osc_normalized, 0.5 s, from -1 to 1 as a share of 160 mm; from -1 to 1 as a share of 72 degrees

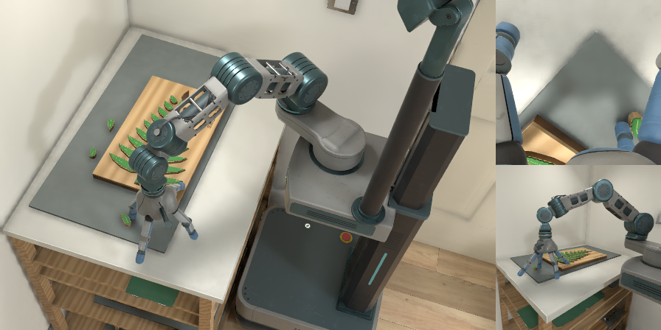R 452 336 39, -9 1 -100, 99 -8 -9, 160, tips 0 -93 157, 124 0 138, 0 89 159, -124 0 138. Base. Camera 91 1109 1491, 11 -58 -81, -95 -29 8

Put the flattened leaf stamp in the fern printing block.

[-0.004, -0.001, 0.194, 0.000, 0.000, 0.000, -1.00, 0.000, 0.000, 0.000, 0.000, 0.000, 0.000, 0.000, 0.033, -0.009, 0.000, 0.000, 0.000, 0.000, 0.000, 0.000]
